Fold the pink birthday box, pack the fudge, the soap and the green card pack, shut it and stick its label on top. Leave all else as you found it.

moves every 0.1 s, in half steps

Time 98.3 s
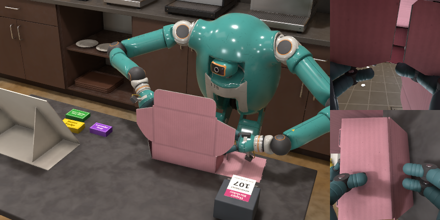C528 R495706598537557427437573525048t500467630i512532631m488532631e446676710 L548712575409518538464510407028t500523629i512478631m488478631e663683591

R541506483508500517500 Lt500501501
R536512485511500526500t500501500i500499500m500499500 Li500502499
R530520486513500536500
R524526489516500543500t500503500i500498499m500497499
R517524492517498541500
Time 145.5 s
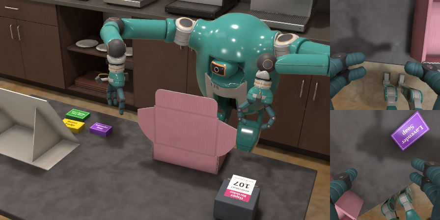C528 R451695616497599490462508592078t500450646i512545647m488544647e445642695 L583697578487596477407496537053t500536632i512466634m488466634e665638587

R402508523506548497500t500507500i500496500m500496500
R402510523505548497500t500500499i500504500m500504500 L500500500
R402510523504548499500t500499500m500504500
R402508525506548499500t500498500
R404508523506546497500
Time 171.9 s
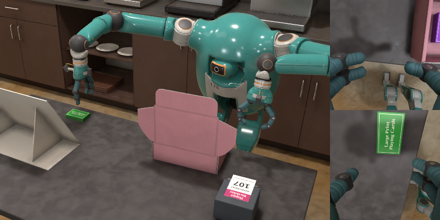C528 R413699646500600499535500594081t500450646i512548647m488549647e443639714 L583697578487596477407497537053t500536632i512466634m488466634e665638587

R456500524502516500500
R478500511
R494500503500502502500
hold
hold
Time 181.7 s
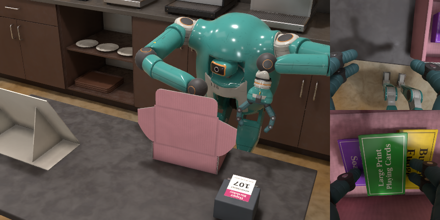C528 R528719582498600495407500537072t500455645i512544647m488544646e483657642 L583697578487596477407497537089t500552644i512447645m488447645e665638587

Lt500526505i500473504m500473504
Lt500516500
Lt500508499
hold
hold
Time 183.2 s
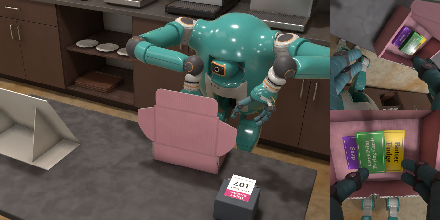C528 R521701589493598482407500537045t500469645i512530647m488530646e473648648 L572680564462590523408467478074t500550646i512459647m488459647e661639585

R440496573468500514500t500502500i500498500m500498500 L478464467542466518500t500492500i500512500m500512500
R442500573468500512500t500507498i500494498m500495499 L478464467542466518500t500491500i500512500m500512500
R451506564470500510500t500501500i500499500m500499500 L479464465540466518500t500491500i500506500m500511500
R458512553477500509500t500506499i500495499m500495499 L478464467540468518500t500490499i500506499m500506499
R471512536485500508500t500501501i500498501m500498501 L478466467542468518500t500488499i500505499m500504499e490508497
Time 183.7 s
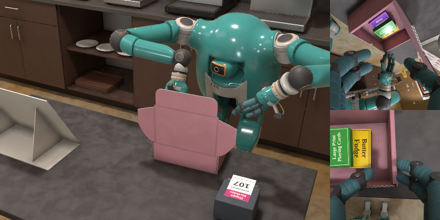C528 R507702606483588457407501538031t500476644i512524646m488524646e455647669 L566670556439569539427470439046t500536646i512472646m488474647e657642583

R481508524491500505500t500502500i500498500m500498500 L478466469542466518500t500495500i500501500m500501500
R492504511496500501500t500508498i500494499m500494499 L478464469542466518500t500495499i500506499m500506499
R497502504t500501500i500498500m500499500 L478464471540466520500t500497500i500501500m500501500
R500502500t500505499i500495499m500496499 L480468471538468517500t500495499i500503500m500503500
Rt500496502i500502501m500502501 L481470475534472515500t500488497i500508498m500507498
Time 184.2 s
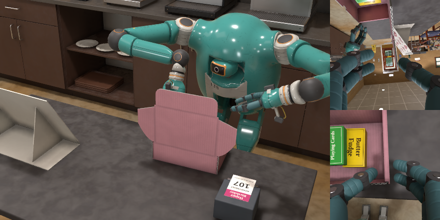C528 R505703608482587454407500538023t500480644i512520646m488521646e452648673 L560661548419544538452487413036t500529645i512476646m488477646e656646582

L484478482527478512500t500499500i500501500m500499500
L489486488517486508500t500501501i500497501m500496501
L497492494509492505500
Ri500501500
hold
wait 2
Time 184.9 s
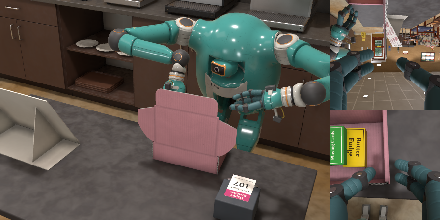C528 R505703608482587454407500538029t500477646i512522647m488522647e452648673 L557657545412533534463498407034t500526645i512475647m488475647e657647582

R497514494t500501500i500499500m500499500e503500496 L483508508t500496500i500503500m500504500
R494530485500500502500 L464514515t500497499m500503499
R491540481 L449520517498502498500t500491498i500507498m500507498
R491546479 L443520518t500498500i500502500m500502500
R493544479 L447520519t500494499i500505499m500505499
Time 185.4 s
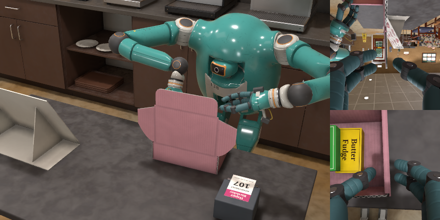C528 R503711604481587454407500538027t500478646i512521647m488522647e453652671 L548660549413534535462497407023t500520644i512480646m488480646e652649580

R492536483t500505500i500496500m500496500 L459518517500500500500t500500501i500501500m500500501
R497520492i500495500m500495500 L476510511t500494499i500505499m500505499
Rt500505500i500495500m500495500 Lt500498501i500503501m500503501
R500500500t500505500i500495500m500495500 Lt500498501m500503501
Rt500505500i500495500m500495500 Lt500498501i500503501m500503501
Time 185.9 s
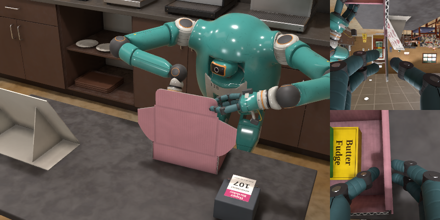C528 R503716601481587454407500538015t500484646i512516647m488516647e454655671 L542663551413534535462497407015t500516645i512484646m488484646e649651580

Rt500505500i500495500m500495500 Lt500496500i500505500m500505500
Rt500505500i500499500m500495500 Lt500496500i500505500m500505500
Rt500505500m500501500 Lt500496500i500505500m500505500
Rt500503499i500496499m500497499 Lt500496500i500505500m500505500
Rt500509495i500489496m500490496 Lt500496500i500505500m500505500
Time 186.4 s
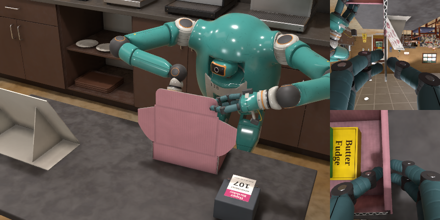C528 R502716601481587454407500538008t500490646i512514647m488514647e453655671 L542663551413534535462497407003t500511645i512491647m488491647e649651580

Rt500515491i500484493m500484493 Lt500496500i500505500m500505500
Rt500517490i500484493m500484493 Lt500496498i500504498m500503498
Rt500517491 Lt500489494i500509495m500508495
Lt500483490i500514492m500513493
Lt500483491i500514493
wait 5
L502500500498502502500
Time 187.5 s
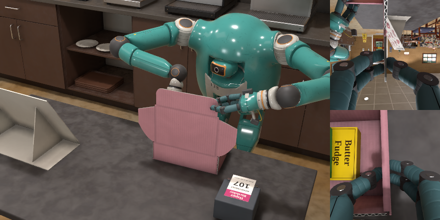C528 R502716601481587454407500538004t500490645i512512646m488511646e454655671 L542663551413534535462497408000t500508644i512493646m488494646e649651580

L503500506485504508500
L504502513470504514500
L508504517457506518500
L509508519449508521500
L509512519445508521500i500516492m500510495
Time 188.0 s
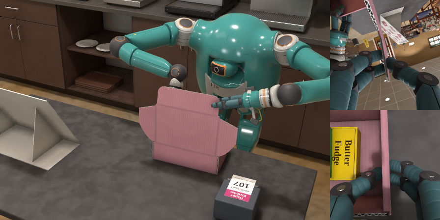C528 R502716601481587454407500538004t500490645i512512646m488511646e454655671 L543663555409532528460460417000t500508644i512491646m488496645e656653582

L507516519445508521500
L506520517445508521500i500518492m500508496e530516514
L506524515443508518500e528518514
L506528513443506516500t500482491m500505498
L505530511444506515500
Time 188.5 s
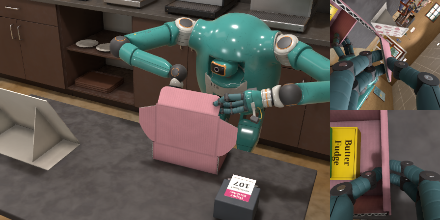C528 R503716601481587454407500538004t500490645i512512646m488511646e454655671 L545666559405527518468418452000t500509645i512492646m488497645e664658586

L503530508442506514500
L503532508442504514500
L501532508442504512500i500515493m500507497
L501530506442504510500
L500528502442504510500
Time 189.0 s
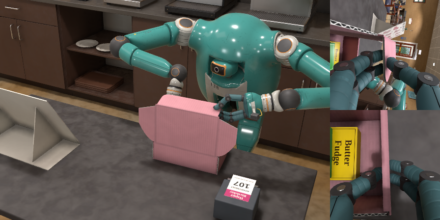C528 R503716601481587454407500538004t500490645i512512646m488511646e454655671 L546672561403522509478402504000t500509645i512493646m488496646e669666589

L498528500442502508500
L496526497443500506500
L496526497443500506500m500509495
L497526495441502506500
L495524493443500504500
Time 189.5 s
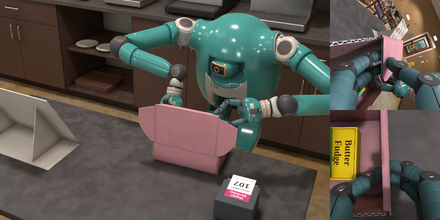C528 R503716601481587454407500538004t500490645i512512646m488511646e454655671 L546677560401517499485418555000t500508644i512493646m488495646e671675592

L495520493449498501500
L495518493458500500500
L497514495476500501500
L498508498494500499500
L500502502514500498500
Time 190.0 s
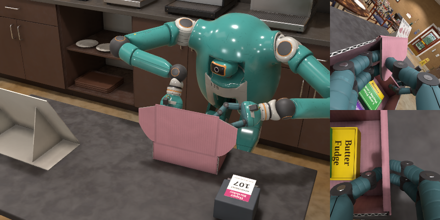C528 R502716601481587454407500538004t500490645i512512646m488511646e454655671 L545679559401514494486433573000t500508644i512492647m488494646e670679594

L499498504533500496500
L501492506547502494500e503468490
L503490506555502493500
L501488506557500494500t500484492i500516492m500512495
L501486504558500492500
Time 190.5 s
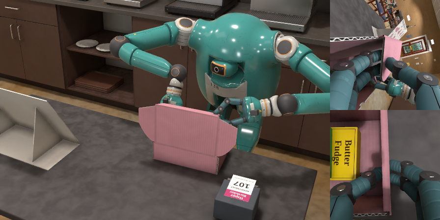C528 R502716601481587454407500538004t500490645i512512646m488511646e454655671 L546676561402519503483408535000t500508644i512493646m488493646e671672592

L501484504558500492500
L500482502558498492500
L500480500558498490500
L498480498556498487500
L499482496548498488500
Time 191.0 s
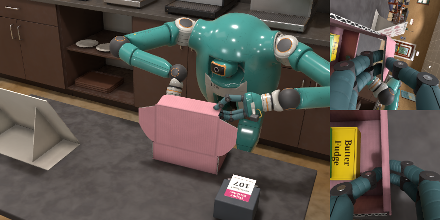C528 R502716601481587454407500538004t500490645i512512646m488511646e454655671 L546671561404524513474405484000t500508644i512493646m488493646e669664589

L499486496538498491500
L498494498521498495500
L500498500
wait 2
Rt500513494i500489495m500489495 Lt500488494i500511495m500510496
Rt500504499i500496499m500496499 Lt500496498i500504498m500503498
Rt500499500i500501500m500501500 Lt500501500i500499500m500499500
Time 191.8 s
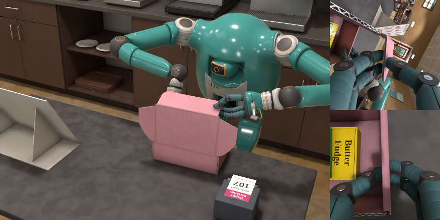C528 R502716601481587454407500538005t500490645i512512646m488512646e454655671 L546669561405526516471409471000t500508644i512493646m488493646e667662588

Rt500498500i500502500m500502500 Lt500502500i500498500m500498500
Rt500497500i500503500m500503500 Lt500503500i500497500m500497500
Rt500496500i500504500m500504500 Lt500504500i500496500m500496500
Rt500488500i500510500m500510500 Lt500513500i500488500m500487500
Ri500508500 Lt500512501i500488500m500488500
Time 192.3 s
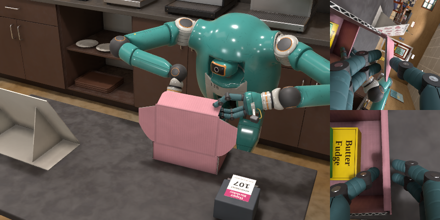C528 R502716601481587454407500538023t500480645i512520647m488520647e454655671 L546669561405526516471409471017t500518645i512484646m488484647e667662588

Rm500506500 Lt500508501
hold
Lm500498500
Rt500499500
R502498502 L502498498t500502500i500498500m500498500
R505484509 L517494496502500500500
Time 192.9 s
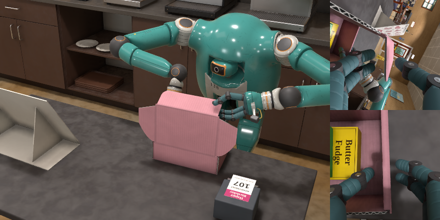C528 R503715602481587454407500538032t500475645i512523647m488524647e454655671 L546669561405526516471409471030t500524646i512477646m488477647e667662588

R506468517 L533490494
R509454523 L549486493502500500500
R511448526 L556484491504500499500
R511454524 L552486491
R507460521500498500500 L539488493
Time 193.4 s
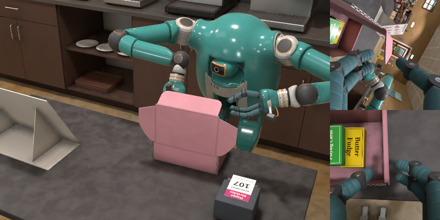C528 R505703608481587454407500537032t500475645i512523647m488524647e453649672 L560665558405526516470410468032t500525646i512476646m488476647e675659592

R503464521498490500500 L523496493494504499500
R497462522498480500500 L509502493486510498500
R492450529496464497500 L501506492474516496500e482504487
R486438532496452497500 L501508490464522497500e478502485
R475438521496444497500 L502508488458528496500
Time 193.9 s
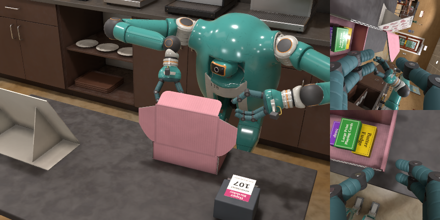C528 R504690615497585447400501508032t500475645i512523647m488524647e447640687 L562667557408532523466406494032t500525646i512476646m488476647e674659591

R468446500494440497500 L504510486454528494500
R459456478494438497500 L502510486452528494500
R453462463494440497500e498486544 L502510486454528496500
R450468455492440497500 L502512486454530496500
R448472449492440499500 L504512486452530496500
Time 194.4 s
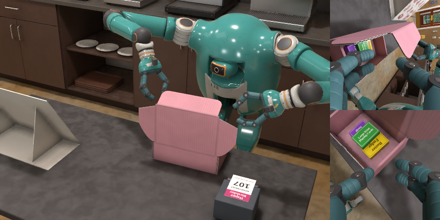C528 R492678607529581449411502454032t500475645i512523647m488524647e444635704 L563670553417548530467416543032t500525646i512476646m488476647e665660586

R446480436494444499500 L504508488452528494500
R444490424496450499500 L502510488454528494500
R445496418496456499500 L502510488454528496500
R447500418496462499500 L503512490454528496500
R457500432496470501500 L503510490454528494500
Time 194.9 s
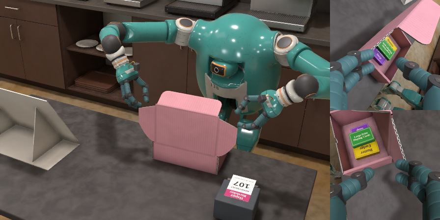C528 R478676587549579463439501421032t500475645i512523647m488524647e447644684 L564673550428564526481446582032t500525646i512476646m488476647e660658583

R470500452496480501500 L501510490452528494500
R481500473498490502500 L501510490452530496500
Ri500501500 L503510490452530496500
L503510490456528496500
L503510492460524495500e506488503
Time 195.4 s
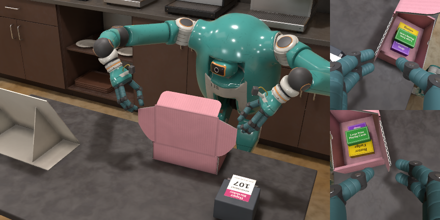C528 R475676582551579465444500417032t500475645i512524646m488524647e451645675 L565676547436576514505486599032t500525646i512476646m488476647e658656583

R500500500500500500500 L503508494468520496500
L503504496476514497500
L500506498488506498500
hold
hold
hold
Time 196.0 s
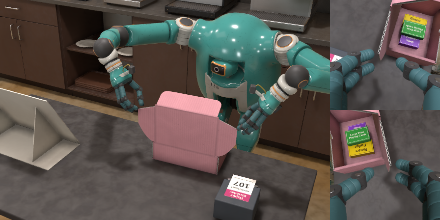C528 R475676582551579466444500417032t500475645i512524646m488524647e451645675 L565677546439579508513500599032t500525646i512476646m488476647e659655583

hold
R509516493m500499500 L490514501t500499500
R520532487t500504499i500497499m500497499 L477530503t500495498i500503499m500503499
R528544484500502498500t500503500i500497500m500497500 L469542504t500496500i500503500m500503500
R533546482t500503499m500497499 L465544503502498502500t500497500i500502500m500503500
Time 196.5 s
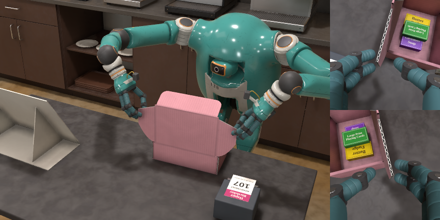C528 R480683579552578465444500417027t500478645i512522646m488521646e452648673 L560684547439579508513500599026t500521645i512478646m488478646e657657582

R531544482t500507498i500494499m500494499 L467542504t500493498i500505499m500506499
R524534485t500504500i500496500m500496500 L473534502500498500500t500496500i500504500m500504500
R515520492t500502501i500496500m500497501 L486520502500498500500t500497501m500504501
R505506497500502500500t500501502i500497501m500497501 Lt500498502i500503501m500503501
Rt500503501i500496501m500496501 Lt500496500i500504500m500505500
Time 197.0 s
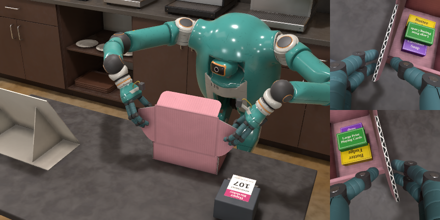C528 R484689576551578465443501418017t500482645i512516647m488516647e453651671 L555690547438578507511499599016t500516646i512483646m488484647e654661582

Rt500504500i500496500m500495500 Lt500495500i500504500m500506500
Rt500505500i500495500m500494500 Lt500495500i500505500m500505500
Rt500505500i500494500m500494500 Lt500495500i500504500m500506500
Rt500505500i500495500m500494500 L500500500t500495500i500504500m500506499
Rt500505500i500494500m500494500 Lt500495500i500505500m500501499
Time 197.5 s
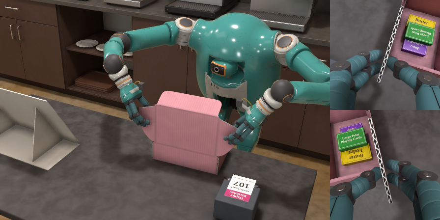C528 R484689576551578465443500418003t500489646i512509647m488509648e453651671 L556690547438578507511499599003t500510646i512489646m488490647e654661582

Rt500505500i500494500m500499499 Lt500500499
Rt500504498i500497498m500495497 Lt500501499i500505500
Rt500508496i500495497m500491496 Lt500498499i500502500
Rt500512493i500492495m500487494 Lt500492498i500503499m500505499
Ri500493496m500488495 Lt500488495i500505497m500508497
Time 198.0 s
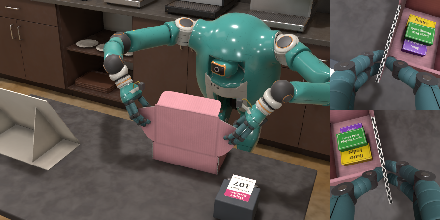C528 R484689576551578465443500418000t500491645i512506646m488508647e453651671 L555690547438578507511499599001t500509646i512493647m488489647e654661582

Rt500512494i500492496m500488495 Lt500486494i500508496m500511496
Ri500492497 Li500508496m500511495
Lm500512495
Li500509496
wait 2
R500498502500502500500 L502500500500496500500
R503498506500514500500 L501500508500484500500
R508500513500530500500e479484537 L502500516500468500500
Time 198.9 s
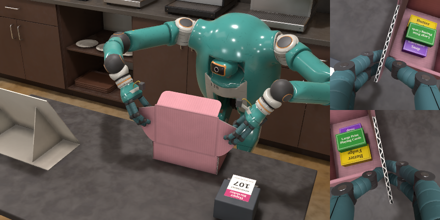C528 R485689577550578463440500420000t500491645i512505646m488508647e452651672 L555690548438578504506499600000t500507645i512494646m488490647e655661582

R512500518500542500500e475476551 L503500523500454498500
R515498520500548500500 L500500526500448498500
R520498517500552500500 L496500528500444500500
R522498513500552500500i500494497m500486494 L492502529502444502500
R527498512500552500500 L486502528502444502500
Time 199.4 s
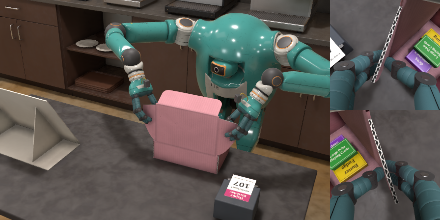C528 R488689581528579446411500454000t500492645i512505646m488509647e448644683 L556690554444579475460500591000t500506645i512493646m488488647e661657584

R529498510498552500500 L482502526502444500500
R532498504498552500500 L479502523502444502500
R532498500498552498500t500510495i500491496 L476504525499446504500
R532500500496550497500 L480510532498450512500
R534502503493548495500 L485518536495458520500
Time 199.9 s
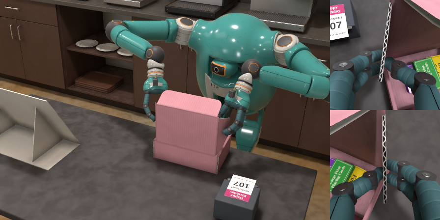C528 R494689583500578438400501501000t500492645i512508647m488507646e450641679 L552690560459576450420498561000t500506645i512492647m488490646e649660580

R535508509487542492500i500489495m500489495 L499532538492486529500
R534514517479530489500e503520490 L511542538489514535500
R529524524472504486500 L519552535487532535500m500508497
R520534531466480483500i500490497 L518560531484540530500i500509497
R512544532466466485500 L515564526483538520500
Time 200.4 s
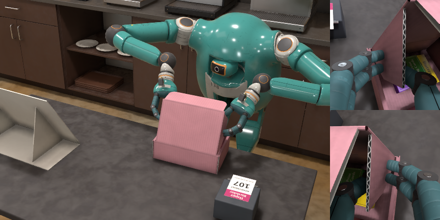C528 R500694589497564423402514515000t500492645i512509646m488506646e447648684 L554697569434553447430482570000t500508646i512492646m488492646e667670589

R508544527467460491500 L510556515484532512500e560532547
R509542523474462498500m500490496 L505540507491520505500e532528529
R508538517479468503500e493546554 L504524503498510500500
R507528509490480503500e498536530 L498512500
R505522505
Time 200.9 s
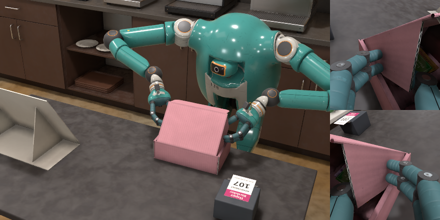C528 R501701595519545413402515486004t500489646i512510647m488508647e443659701 L556704572424545453442485580002t500509646i512488647m488491646e676675596

hold
hold
R506518501502492498500 Lt500493497i500507498m500504499
Lt500501500i500501500m500501500
R504516501 Lt500502500i500499500m500499500
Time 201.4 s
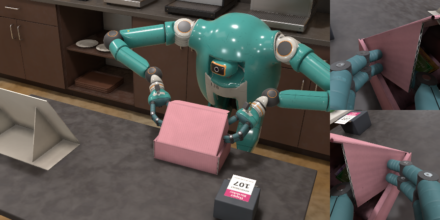C528 R501701595520544413402515485004t500489646i512511647m488508647e443659702 L556705572424545453442485580004t500510646i512488647m488490647e676675596

Lt500502500i500497500m500497500
L497500495t500503499i500496500m500496499
Lt500509499i500492500m500492500
Lt500514500i500486500m500484500
Rt500515494i500486495m500490496 Li500486499m500487500
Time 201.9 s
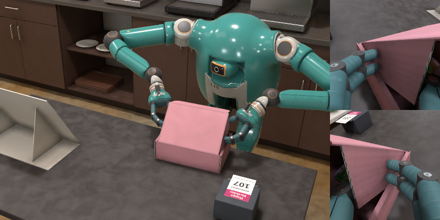C528 R502702595521544413402515484003t500489646i512510647m488508647e443660702 L556705572423545455443485581022t500519646i512479647m488481646e676674596

Lt500506499i500494499m500495500
Lt500502499i500501500
Li500504500
hold
Li500502500
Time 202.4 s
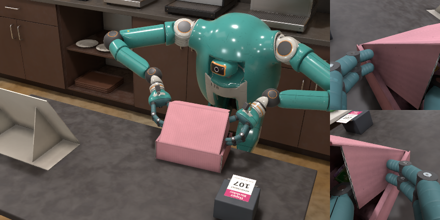C528 R502702595521544413402515484003t500489646i512510647m488508647e443660702 L556705572423546455443485581033t500525645i512476646m488476646e676674596

hold
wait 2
L503500506504500499500
L509500519511500495500e505500505
L516498532519500491500e508492503
L522498545526500487500e508470497
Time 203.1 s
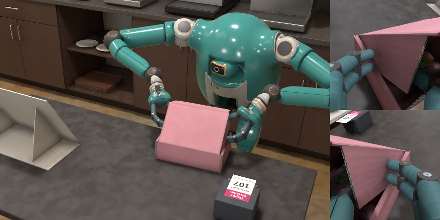C528 R502702595521544413402515484003t500489646i512510647m488508647e443659702 L559704577426554460442479579033t500525645i512476646m488476646e677673596

L531494543532498486500t500502500i500497500m500498500
L540492534536492487500
L552486515538486485500
L563480496543480484500
L557468482535488479500t500506499i500492500m500491500
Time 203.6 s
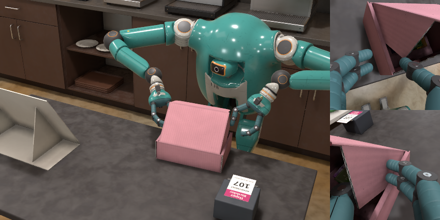C528 R502702595522544413403515484003t500489646i512510647m488508647e443660702 L572701582438575475430463561040t500530646i512473646m488474646e682655597

L535452477520506474500t500509499i500489500m500488500
L511438477508524471500t500509500
L497432479502538468500
L484432484499544466500t500504500i500494500m500495500
L475434489496546467500
